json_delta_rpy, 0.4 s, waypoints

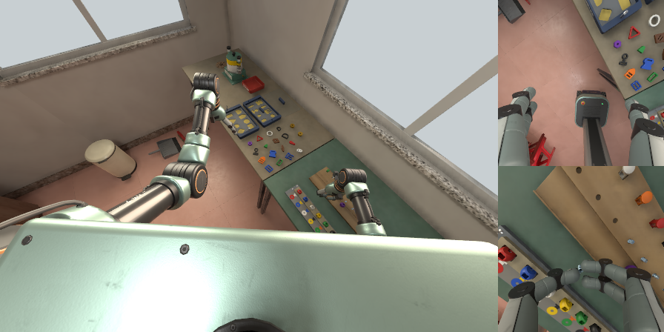R 389 -369 49, 1 0 -100, -5 -100 0, 1, tips 0 -10 129, 12 8 131, -12 8 130. L 598 164 262, 0 0 -100, 0 -100 0, 126, tips 0 75 145, 12 -74 147, -12 -74 147. Base. Camera 118 2 852, 47 2 -88, 5 -100 0

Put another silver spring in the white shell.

{"right": {"position": {"x": -49.8, "y": 57.0, "z": -3.0}, "rotation": {"roll": 0.1, "pitch": 0.2, "yaw": 0.0}, "grip": 0.00, "thumb": {"thumb_x": 0.0, "thumb_y": 0.7, "thumb_z": -0.3}, "index": {"index_x": 0.0, "index_y": -1.1, "index_z": -0.8}, "middle": {"middle_x": 0.0, "middle_y": 0.8, "middle_z": 0.1}}, "left": {"position": {"x": 0.3, "y": 0.4, "z": 0.0}, "rotation": {"roll": 0.0, "pitch": -0.1, "yaw": 0.0}}, "base": {"forward": -0.1, "left": -0.3, "turn_left": 0.0}}
